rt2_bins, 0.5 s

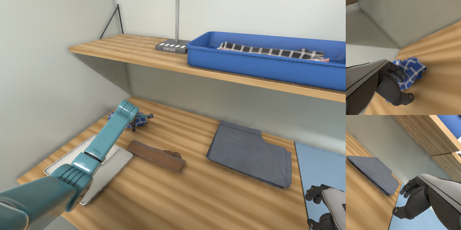R 463 -199 903, 35 0 -94, 94 0 35, 40, tips 15 20 125, 21 74 125, 4 74 125. L 610 475 806, 9 11 -99, -67 -73 -14, 43, tips 15 -18 124, 21 -76 125, 4 -76 125. Base. Head 26 37. Camera 170 38 1317, 72 35 -61, 44 -90 0

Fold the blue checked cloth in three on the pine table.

0 128 128 128 128 128 128 150 128 128 128 128 128 128 128 128 128 128 128 126 126 127 128 141 128 128 128 128 128 128 128 128 128 128 128 128 128 128
